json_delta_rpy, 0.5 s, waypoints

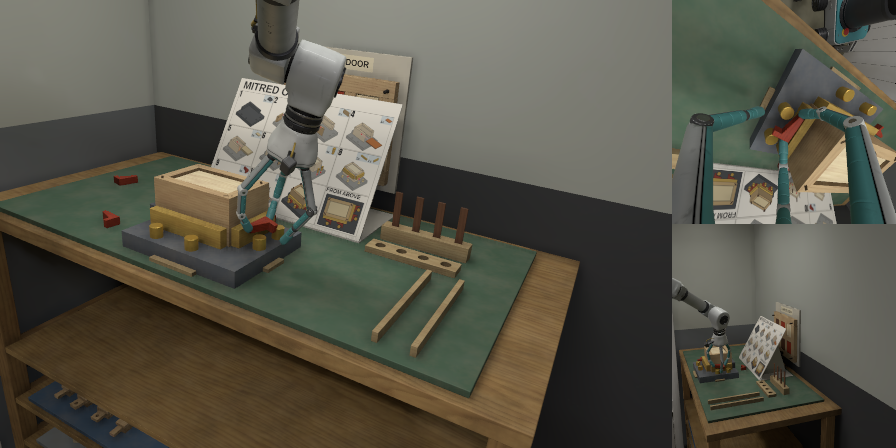R 196 -603 84, 22 22 -95, 63 71 31, 57, tips 0 -40 199, 27 16 200, -28 15 200. Base. Camera -661 -538 456, 90 -20 -39, -19 -98 8

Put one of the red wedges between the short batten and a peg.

{"arm": {"position": {"x": 5.5, "y": 2.6, "z": -6.4}, "rotation": {"roll": -0.1, "pitch": 0.5, "yaw": 1.5}, "grip": 0.24, "thumb": {"thumb_x": 0.0, "thumb_y": 0.7, "thumb_z": 0.2}, "index": {"index_x": -9.7, "index_y": -1.6, "index_z": -1.9}, "middle": {"middle_x": 9.1, "middle_y": -1.1, "middle_z": -1.8}}, "base": {"forward": 0.4, "left": 0.1, "turn_left": 0.0}}
